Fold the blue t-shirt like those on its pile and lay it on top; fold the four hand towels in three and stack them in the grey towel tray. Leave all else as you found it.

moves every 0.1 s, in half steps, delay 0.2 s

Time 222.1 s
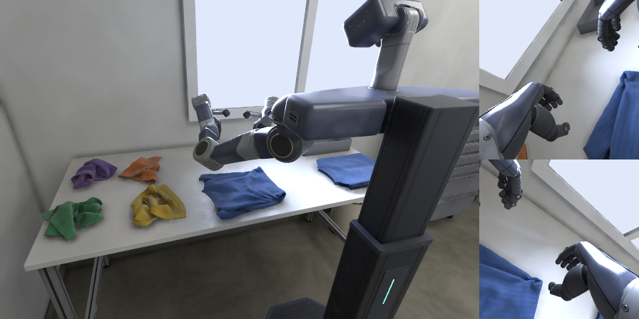C527 R524624544500600500477499597040t515519624i521574625m504574625r488575621l472577609e609566514 L472624545500600500473500404040t515481624i521426625m504425625r487425622l472423609e478596449

B505491510
hold
hold
hold
hold
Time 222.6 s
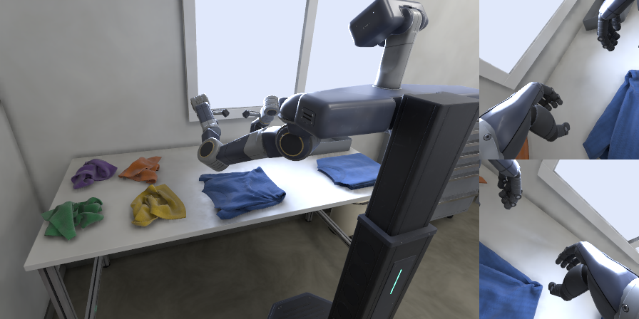C527 R522624546500600501473499596040t515519624i521574625m504574625r488575621l472577609e609566518 L470624545500600500477500403040t515481624i521426625m504425625r487425622l472423609e480596449

hold
hold
hold
hold
hold
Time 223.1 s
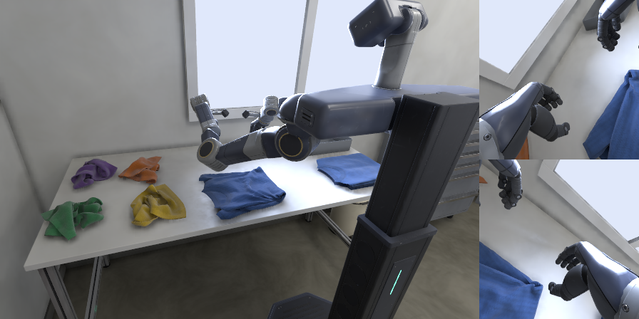C527 R522624546500600501473499596040t515519624i521574625m504574625r488575621l472577609e609566518 L470624545500600500477500403040t515481624i521426625m504425625r487425622l472423609e480596449

R500498484500494500500t500503500i500499500m500499500r500498500l500498500 L502500496500502500500t500497500i500501500m500501500r500502500l500502500
R496498470500488500500t501514498i500493499m500496499 L500500492500506500500t501485497i500507499m500504499
R491500456500484500500t500504500i500498500m500498500 L498502488500510500500t500495500i500502500m500501500
R489500444500478500500t501514497i500492499m500495499 L496504486500512500500t501485497i500508499m500505499
R485502436500474500500t499494501i500502501m500501501 L496506484500514500500t499507502i500498501m500500501
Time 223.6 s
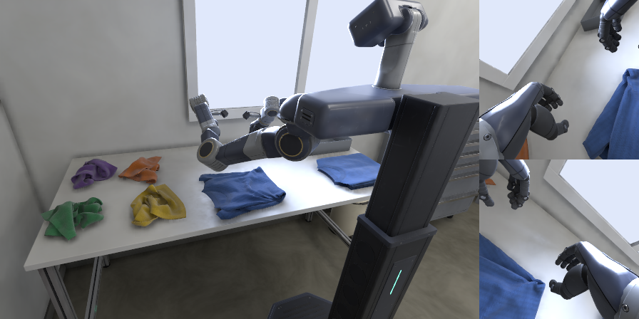C527 R521624540500600501466499594028t516527623i521570625m504572625r488573621l472575609e609566519 L469624543500600500473500404028t516471623i521430625m504428625r487427622l472425609e480596448

R485504434500472500500e494502498 L498506482500514500500
R483504432500472500500e496496498 L498508482500514500500
R483504434498472500500m500501500 L496508482500514500500t500504500
R481506434498472500500 L496510480500516502500
R483506436500472500500 L498510480500516502500
